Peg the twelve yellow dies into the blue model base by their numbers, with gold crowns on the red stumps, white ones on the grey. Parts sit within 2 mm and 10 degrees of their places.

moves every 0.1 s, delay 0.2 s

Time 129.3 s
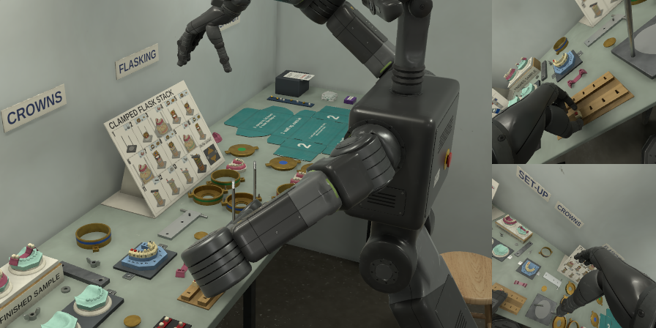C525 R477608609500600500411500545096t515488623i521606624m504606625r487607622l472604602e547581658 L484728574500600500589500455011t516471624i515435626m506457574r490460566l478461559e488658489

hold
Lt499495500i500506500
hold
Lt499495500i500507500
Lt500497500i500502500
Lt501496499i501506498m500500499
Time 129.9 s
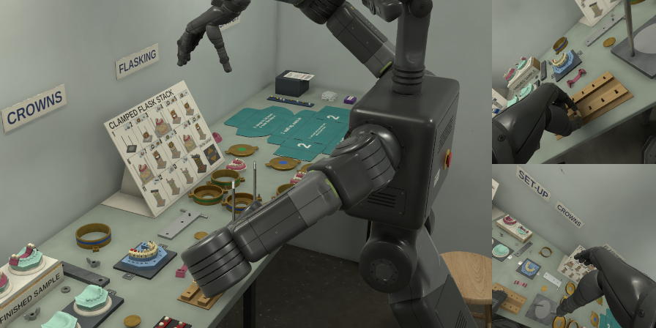C525 R477608609500600500411500545096t515488623i521606624m504606625r487607622l472604602e547581658 L484728574499600500589501455005t515468625i515439626m506457574r490460566l478461559e488658489

L501499500t501493498i501509497m500500497r500500498l501500498
Lt501493497r500500497
Lt501490497i502510497m500500497l501500497
Lt501489497i502511497m500500497r500500497
Lt501488497i502512496m500500497r500500497l500500498
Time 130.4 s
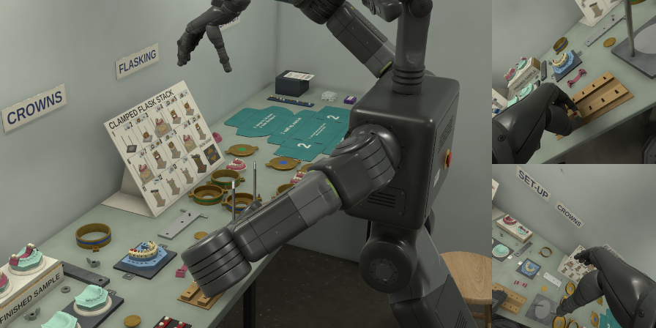C525 R477608609500600500411500545096t515488623i521606624m504606625r487607622l472604602e547581658 L484728574499600500589501455003t515467624i516441626m506456572r490460564l479460558e488658489

L502497500m500500497l500500498
L502494500t501488496m500500497r500500497l500500498
L500485501
L498475503500498500500m500500497r500499497l500499498
L489469510499490500500
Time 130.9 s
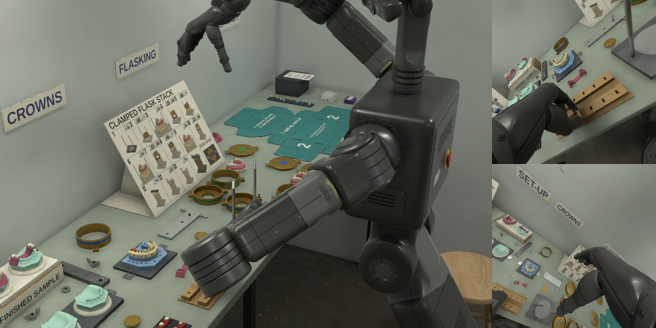C525 R477608609500600500411500545096t515488623i521606624m504606625r487607622l472604602e547581658 L484727574500600500589500455002t515467624i516442626m506456568r490460560l479460554e488658488

L476470519499478500500m500500497l500499498
L464476529498466500500m500500497r500499498l500499498e477505554
L457485534498456500500e478510569
L455492537497452500500e483512575
L454496537497450500500m500499499r499498499e491513577
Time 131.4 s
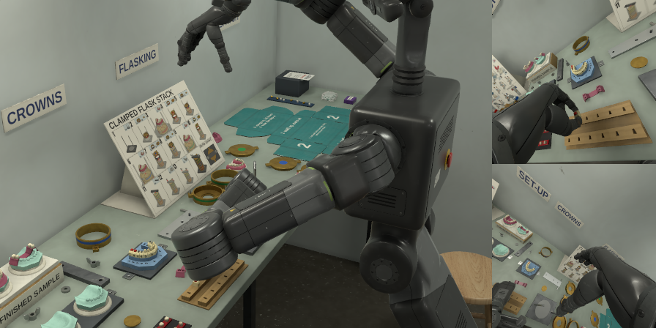C525 R477607609500600501411500545096t515488623i521606624m504606625r487607622l472604602e547581658 L473715581500600499599500486003t515467624i516442626m506456564r490459557l478459552e482657499

L457496534498452500500e495503574
L460496531498455500500e496488570
L463496528498460500500e498477566
L466497526499468500500e503478560
L468499525499474500500e511487556
